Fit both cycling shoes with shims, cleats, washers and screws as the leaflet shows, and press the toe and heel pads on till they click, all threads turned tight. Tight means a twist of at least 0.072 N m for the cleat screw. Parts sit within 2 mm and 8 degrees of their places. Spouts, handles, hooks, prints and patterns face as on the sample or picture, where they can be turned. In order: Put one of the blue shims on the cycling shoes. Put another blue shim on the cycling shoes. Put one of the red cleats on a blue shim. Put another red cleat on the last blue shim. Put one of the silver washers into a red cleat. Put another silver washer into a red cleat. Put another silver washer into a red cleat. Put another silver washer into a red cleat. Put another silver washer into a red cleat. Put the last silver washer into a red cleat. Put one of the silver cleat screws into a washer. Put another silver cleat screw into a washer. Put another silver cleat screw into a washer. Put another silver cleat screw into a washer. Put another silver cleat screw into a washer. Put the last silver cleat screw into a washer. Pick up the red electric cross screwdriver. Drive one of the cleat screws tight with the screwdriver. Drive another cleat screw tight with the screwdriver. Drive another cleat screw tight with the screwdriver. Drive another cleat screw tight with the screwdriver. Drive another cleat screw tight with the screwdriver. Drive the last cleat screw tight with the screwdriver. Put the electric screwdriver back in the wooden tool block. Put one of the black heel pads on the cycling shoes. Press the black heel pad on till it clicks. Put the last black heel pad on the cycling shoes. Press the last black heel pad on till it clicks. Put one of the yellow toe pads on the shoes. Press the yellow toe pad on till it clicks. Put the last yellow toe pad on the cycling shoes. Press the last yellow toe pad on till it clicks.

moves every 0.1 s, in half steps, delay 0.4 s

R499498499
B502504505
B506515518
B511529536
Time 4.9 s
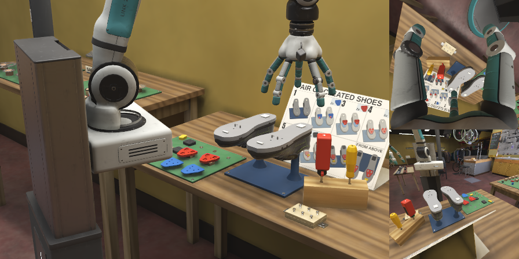C520 R565599585500600500455500589158t500410647i585472647m553573647r447573647l415472647e471499572

B515542551
B518551562
B520555566
B519554565
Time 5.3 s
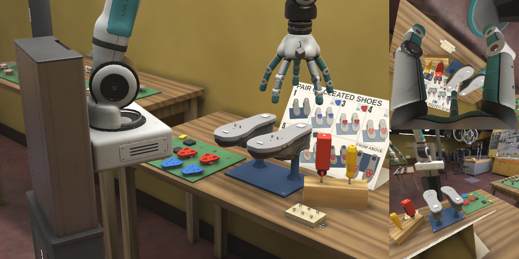C520 R564598592500600501452499588158t500410647i585472647m553573647r447573647l415472647e471499576

B516547558
B513536546
B509523529
B503509512
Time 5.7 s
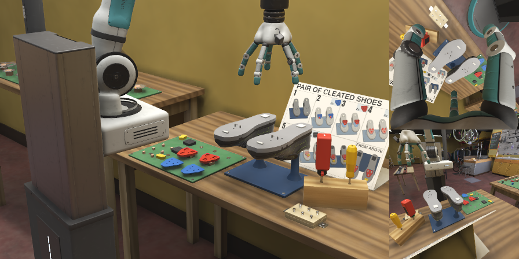C520 R553599640500600500437500577158t500410647i585472647m553573647r447573647l415472647e465499602

hold
hold
hold
hold
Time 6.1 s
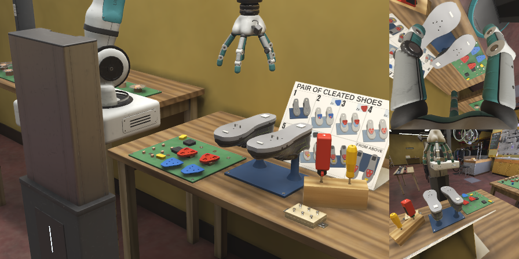C520 R540598668500600499428501569158t500410647i585472647m553573647r447573647l415472647e456499624

hold
hold
hold
R497500497
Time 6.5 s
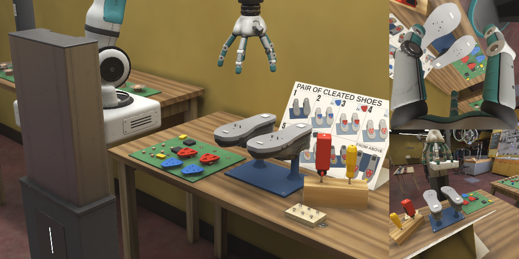C520 R541598666500600500428500569158t500410647i585472647m553573647r447573647l415472647e456499623

R486506503t500504500i496501500m498497500r502497500l504501500
R472514509500502500500t500507500i493502500m496494500r504494500l507502500
R451528519500512500500t500510500i491503500m494492500r506492500l509503500
R435540526500522500500t500510500i491503500m494492500r506492500l509503500
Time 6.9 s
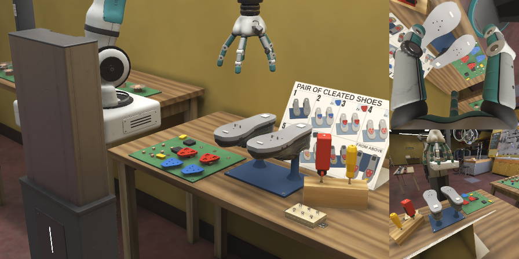C520 R541599666500600500428500569158t500410647i585472647m553573647r447573647l415472647e456499623

R431542527500530500500t500509500i490503500m494492500r506492500l510503500
R436540524500534500500t500506500i490504500m494491500r506491500l510503500
R441542523501536501500t500505500i490504500m494491500r506491500l510504500
R442544521503536500500t500505500i490503500m494491500r506491500l510504500
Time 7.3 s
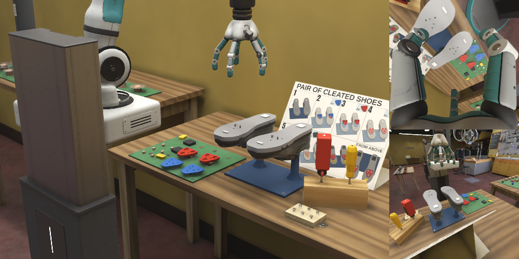C520 R533603670500600500432500574146t500419647i577475647m548565647r452565647l423475647e454499623

R443544520503538500500t500507500i490503500m493491500r507491500l510504500
R445544521500538500500t500507500i489503500m493491500r507491500l511503500
R448548521500536500500t500508500i496501500m497497500r503497500l504501500
R449552520501536501500t500508500i496501500m498497500r503497500l504501500
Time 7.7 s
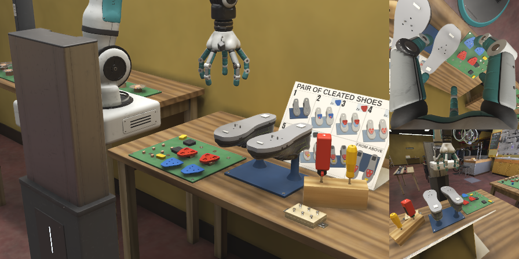C520 R520613675500600500453500588123t500428647i565479647m540555647r460555647l435479647e450498623

R452554517501538501500t500509500i497501500m498498500r502498500l503501500
R456556516501538501500t500502500i492503499m495493499r505493499l508503499
R460560514500536500500t500519497i469510492m481474492r519474492l531510492
R463564511500536500500t500502500i500500499m500500499r499500500l500500499
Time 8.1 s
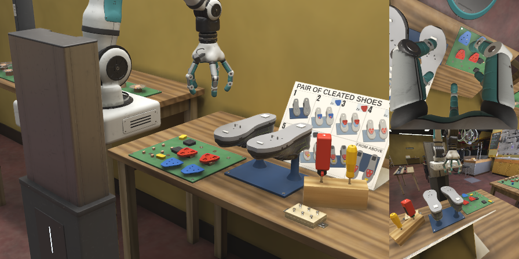C520 R508623681501600500479500598103t500437647i555482647m534547647r466547647l445482647e449498624

R470566510501538501500i508498501m505506501r495506501l492497501
R477568506501538501500t500493501m510513503r490513503
R486572503500536500500i507498501
R493574501501536499500
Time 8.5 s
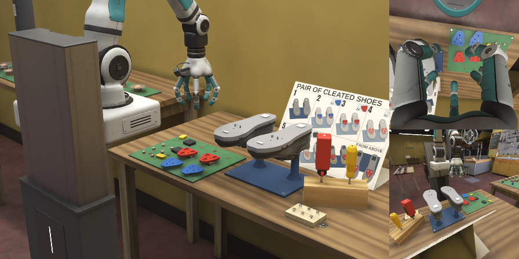C520 R498638685500600499510501600068t500452646i537488644m523531644r478531644l463488644e453500632

R499574499503538500500
R500572497503538500500
R500572497500536500500
R500576497500536500500
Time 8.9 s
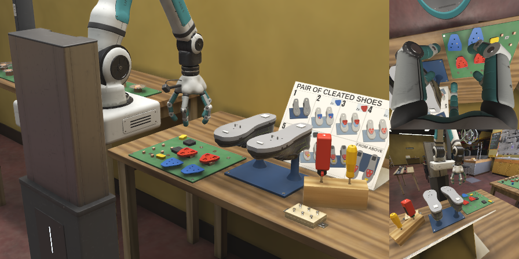C520 R495651686500600499533501594093t500445647i552484647m532544647r468544647l448483647e459503640

R500582497500534500500
R500584497501528499500
R500572497501518499500
R500552497
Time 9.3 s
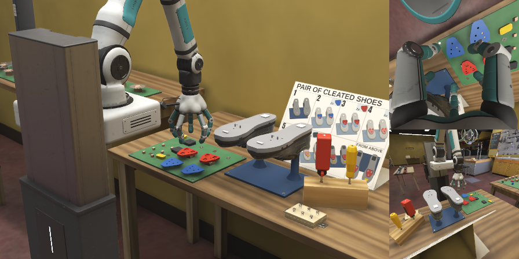C520 R495670686500600500561500579094t500445647i552483646m532544647r468544647l448483647e470514655

R500530497
R499514496
R500504497
hold
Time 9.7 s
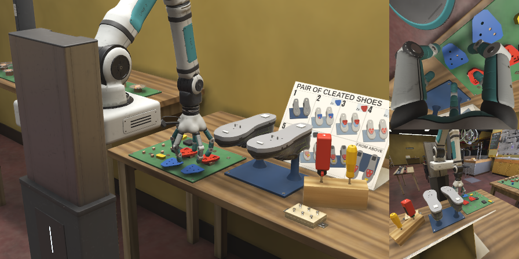C520 R495684686500600500572500570094t500445647i552483646m532544647r468544647l448483647e476523663

hold
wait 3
R501496496
hold
R500498497
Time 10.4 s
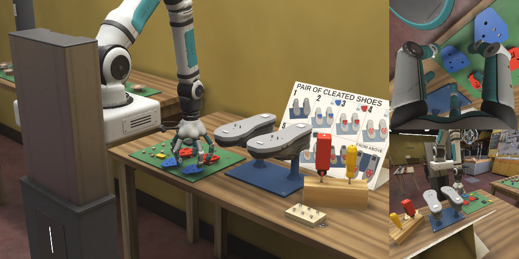C520 R495688686500600500572500570094t500445647i552483646m532544647r468544647l448483647e479526666

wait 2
R501508499
R503520497500502500500
R503532497
R501534499
R499528499
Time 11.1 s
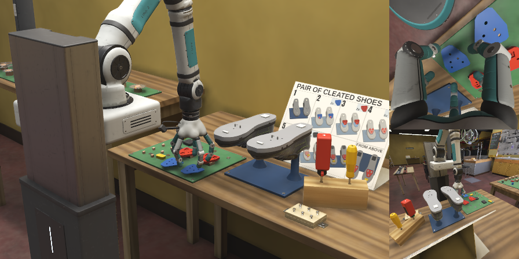C520 R495687686500600500572500570094t500445647i552483646m532544647r468544647l448483647e479526666

R499518499
R500510497
hold
hold
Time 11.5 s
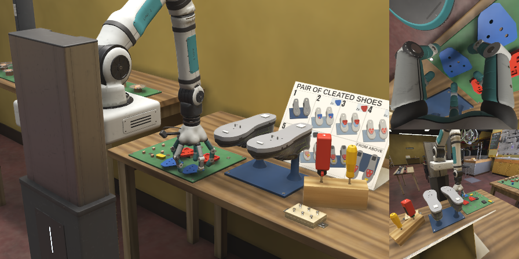C520 R495693686500600500572500569094t500445647i552483646m532544647r468544647l448483647e481531669

Rt500502500i498500500m499499500r501499500l502501500
Rt500505500i495501500m497496500r503496500l505502500
Rt500509500i492502500m495493500r505493500l508503500
Rt500505500i495502500m497496500r503496500l505502500
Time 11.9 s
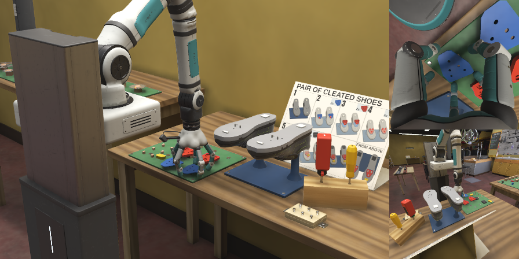C520 R495696686500600500572500569094t500445647i552483646m532544647r468544647l448483647e483534670

Rt500506500i495502500m497496500r503496500l505501500
Rt500502500i499500500m499499500r501499500l501500500
Rt500504499i497501499m497496499r503496499l504501499
hold
Rt500504499i497501499m497494499l504501499
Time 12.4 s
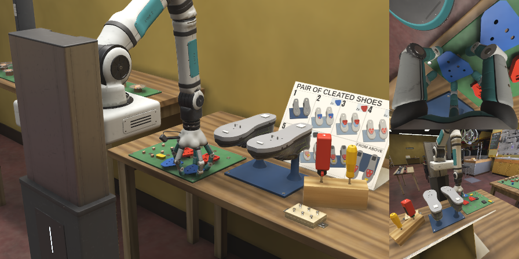C520 R495696686500600500572500569081t500452647i545485647m529540647r472539647l454485647e483534670

Rl502501500
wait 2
R500486497
R500470497
R500440497
R501414499
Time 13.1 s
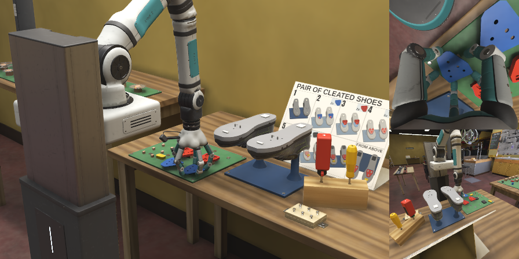C520 R495696686500600500572500569079t500452647i541486646m528539646r473537646l459487646e483534670

R500394500
R500388497t500505499m499495499
R501384496501498501500
R508386494
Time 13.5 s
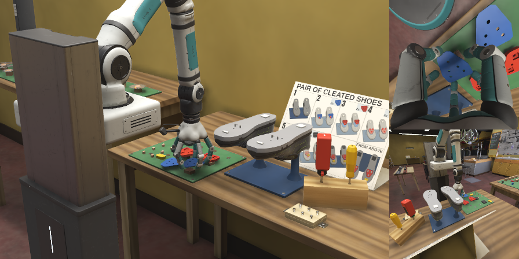C520 R495687686500600500572500569079t500452647i541486646m528539646r473537646l459487646e480528667

R528396483499498501500
R551408472
R573428460
R589448453
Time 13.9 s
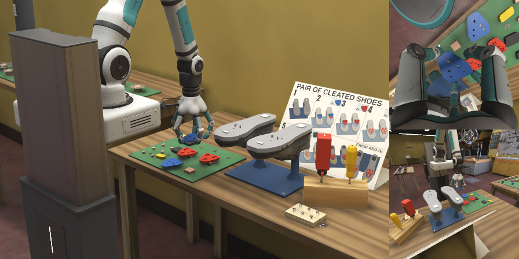C520 R495663686500600501572499570079t500452647i541486646m529539646r473537646l459487646e468511652

R597468447
R602482446r500497500
R602492446499498499500
R602496446
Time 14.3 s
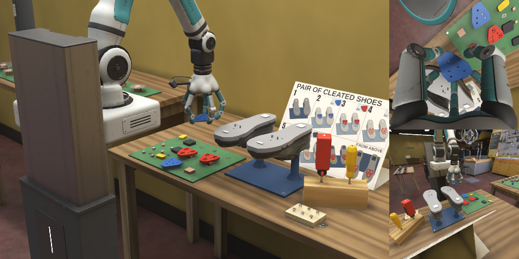C520 R507646680500600500571500570079t500452647i541486645m529539646r473537646l459487646e461503637

R600500445
R602502443
R600504445
R595506447
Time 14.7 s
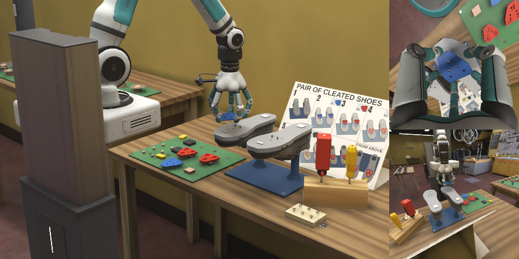C520 R529642668499600500571500571079t500452647i541486645m529539646r473537647l459487646e468504633

R576508457
R556508469501498499500
R531506483
R511506491499500499500
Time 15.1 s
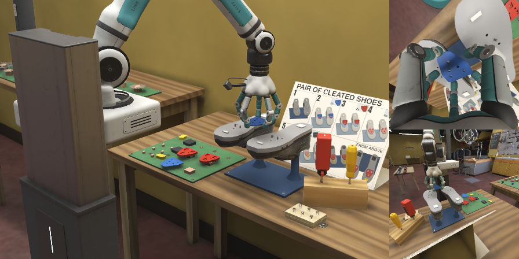C520 R550643657499600500570500571079t500452647i541486645m529539646r473537647l459487646e480509631

hold
R500500500
hold
R499498499
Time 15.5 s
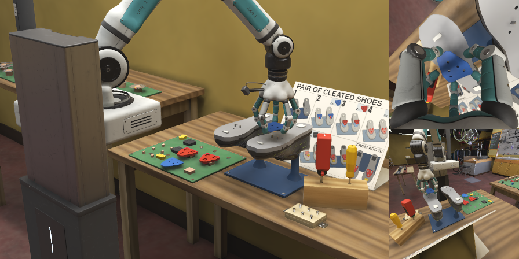C520 R561645651499600501570500572079t500452647i541486645m529539646r473537647l459487646e488514629

hold
hold
R497498500
hold
R497498500
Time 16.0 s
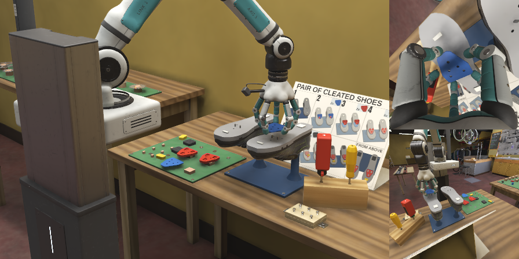C520 R561645651500600500570500571079t500452647i541486645m529539646r473537647l459487646e489515629

hold
hold
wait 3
R499502499500496500500
R497506497501494499500
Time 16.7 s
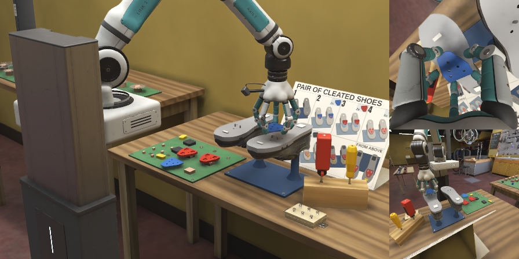C520 R561645651500600500570500571079t500452647i541486645m529539646r473537647l459487646e489514629

R497514497501492499500
R497522497500490500500
R499522499
R499518499
R499512499
R499510499t500504499m499497500r501499500
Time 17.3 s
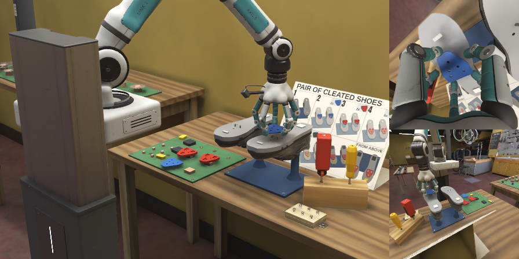C520 R561648651500600500567500575079t500452647i541486645m529539646r473537647l459487646e490516629

R499506499t500501500m500499500r500499500
Rt500499500m500501500r499500500
R497500497500498500500i501500500r499501500l499500500
Rt500499500i502499500m501501500l498499500
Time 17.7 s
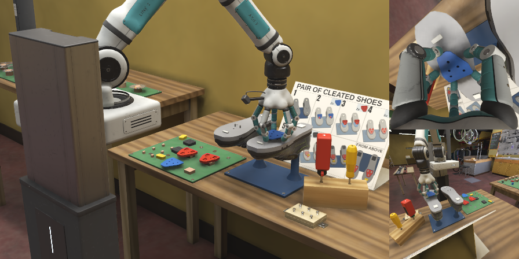C520 R561651651500600500565500576079t500452647i541486645m529539646r473537647l459487646e492517630

Rt500499500r499502500
Rt500497500i504499500m503502500r497503500l496499500
Rt500496500m503503500r496504500
Rt500498500i503499500m503503500r496504500l497499500
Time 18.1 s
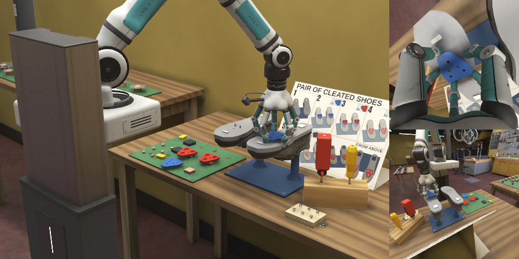C520 R561652651500600500565500576081t500451647i541486645m529540647r473537647l459487646e492517630

Rm503503500
Rr498503500
hold
Rr499501501
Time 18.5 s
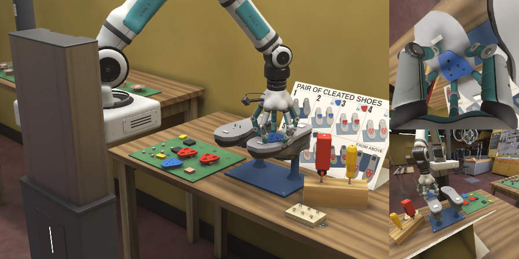C520 R561652651500600500564500576086t500448647i545485646m530542646r471540646l455486646e492517630

hold
Rr500500501
R499498499t500498500i503499500r499503500l497499500
R499488499i505498500m500501500r498504500l494498500
R494476503t500498500i505498501m499500500r498504500
R475464514r499501500l496499501
R451462527r500499500
R427468540500502500500r501499500
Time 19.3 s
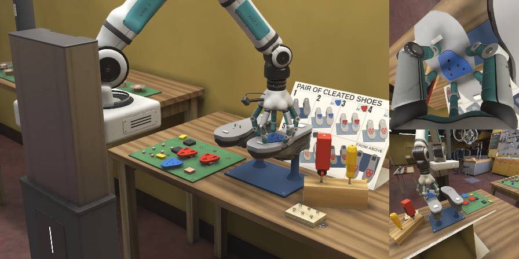C520 R561652651500600500564500576091t500447647i547485645m533544646r468543647l454485646e492517630

R411480550i501500500
R405488555
R404494554501502501500
R404498554
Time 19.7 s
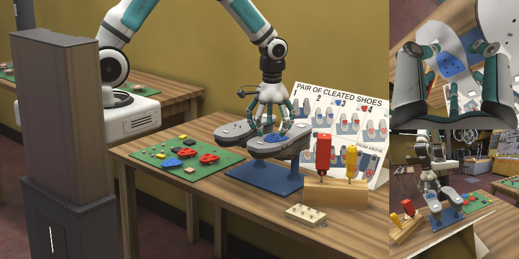C520 R554645655500600500565500576094t500445647i552483646m532544646r467545647l448483647e483511631

R404500554
R404504554500502500500
R405512553
R407520551501502501500
